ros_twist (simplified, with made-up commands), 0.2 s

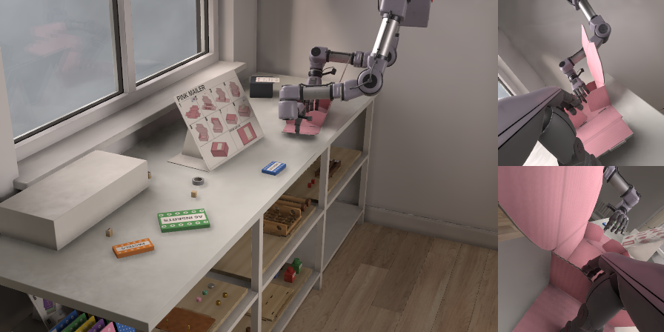R 364 -108 795, -3 1 -100, 0 100 1, 91, tips 16 -7 124, 25 99 126, 5 100 124, -16 100 121, -38 96 106. L 381 235 839, 0 -50 -86, 0 86 -50, 87, tips 15 5 124, 25 -98 125, 5 -98 125, -15 -98 122, -38 -96 106. Base. Camera -43 2796 1793, 22 -89 -41, -97 -24 1

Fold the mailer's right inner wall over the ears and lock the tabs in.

right_twist: {linear: {x: 0.000, y: 0.000, z: 0.000}, angular: {x: 0.00, y: 0.00, z: 0.00}}
right_gripper: {position: 0.088}
right_thumb: {thumb_x: 0.000, thumb_y: 0.000, thumb_z: 0.000}
right_index: {index_x: 0.000, index_y: 0.000, index_z: 0.000}
right_middle: {middle_x: 0.000, middle_y: 0.000, middle_z: 0.000}
right_ring: {ring_x: 0.000, ring_y: 0.000, ring_z: 0.000}
right_little: {little_x: 0.000, little_y: 0.000, little_z: 0.000}
left_twist: {linear: {x: -0.003, y: -0.002, z: -0.069}, angular: {x: 0.00, y: 0.00, z: 0.00}}
left_gripper: {position: 0.085}
left_thumb: {thumb_x: 0.000, thumb_y: -0.007, thumb_z: 0.000}
left_index: {index_x: 0.000, index_y: 0.000, index_z: 0.000}
left_middle: {middle_x: 0.000, middle_y: 0.000, middle_z: 0.000}
left_ring: {ring_x: 0.001, ring_y: 0.005, ring_z: 0.000}
left_little: {little_x: 0.000, little_y: 0.000, little_z: 0.000}
cmd_vel: {linear: {x: 0.000, y: 0.000}, angular: {z: 0.00}}
